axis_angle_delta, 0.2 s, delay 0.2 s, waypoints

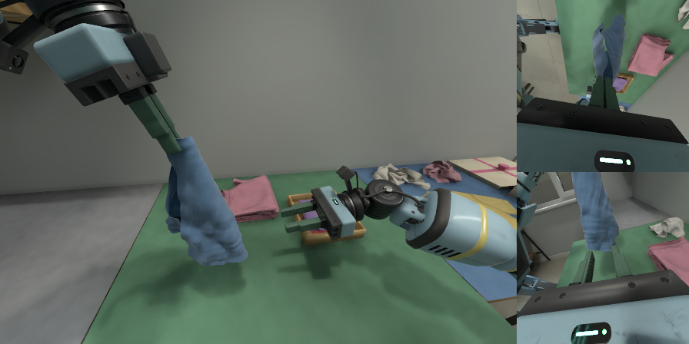R 474 -101 196, -2 98 -18, 100 2 -1, 32. L 454 89 400, 1 -29 -96, 100 2 0, 2. Base. Head -6 34. Camera 223 -9 502, 82 -8 -56, -10 -100 0

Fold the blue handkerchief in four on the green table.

right position: 0.1 0.0 0.0; rotation: -0.68 -0.58 0.44 0.2
left position: 0.0 0.0 0.0; rotation: 0.80 -0.59 -0.11 0.2; gripper: 0.0
base: 0.0 -0.1 0.0
